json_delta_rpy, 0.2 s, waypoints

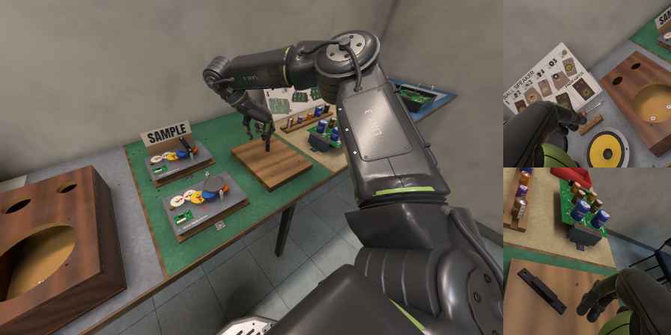R 519 -347 100, 0 0 -100, -48 -88 0, 26, tips 15 25 124, 24 66 125, 6 67 125, -10 40 65, -22 39 59. L 249 346 354, 0 0 -100, -100 0 0, 96, tips 15 12 123, 21 -106 124, 4 -106 125, -13 -107 122, -28 -104 102. Base. Head -33 42. Camera 90 -45 432, 62 -40 -67, -54 -84 0

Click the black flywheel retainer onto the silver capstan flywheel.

{"right": {"position": {"x": 19.7, "y": -45.6, "z": -9.7}, "rotation": {"roll": -0.3, "pitch": -0.4, "yaw": -6.0}, "grip": 0.29, "thumb": {"thumb_x": -0.3, "thumb_y": -0.2, "thumb_z": 0.4}, "index": {"index_x": 0.0, "index_y": 2.0, "index_z": 0.0}, "middle": {"middle_x": 0.0, "middle_y": 0.3, "middle_z": 0.3}, "ring": {"ring_x": 0.0, "ring_y": 0.0, "ring_z": 1.0}, "little": {"little_x": 0.2, "little_y": -0.3, "little_z": 0.1}}, "left": {"position": {"x": 0.1, "y": 0.1, "z": -0.1}}, "base": {"forward": 0.0, "left": -0.1, "turn_left": 0.0}, "head": {"pan": 0.2, "tilt": 0.0}}
